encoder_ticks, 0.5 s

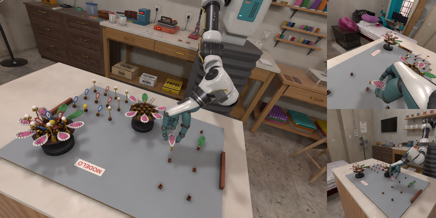R joints 40 -4 49 -43 -73 105, 642 -293 87, 37 0 -93, 3 -100 1, 12, tips 16 28 124, 16 65 126, 7 44 70, -10 40 62, -22 39 57. Torso joints 459. Base. Camera 1015 -361 475, -80 5 -60, -7 98 16
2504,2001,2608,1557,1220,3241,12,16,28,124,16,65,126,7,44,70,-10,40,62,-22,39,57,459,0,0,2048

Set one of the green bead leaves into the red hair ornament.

2415,2092,2919,1777,1189,2873,0,16,31,123,16,63,125,6,44,71,-10,41,63,-21,39,58,459,0,0,2048
